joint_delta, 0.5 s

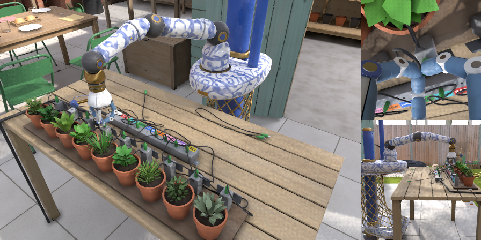R joints 30 72 55 47 128 -77 -31, 688 -121 114, 3 1 -100, -78 -62 -3, 1, tips 0 -7 132, 11 2 131, -8 0 132. Torso joints 563. Base. Camera 1179 636 736, -64 -50 -58, -60 80 -1

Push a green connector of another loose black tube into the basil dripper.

R506509494514495513507499t500511493i483495491m515495489 B500500500
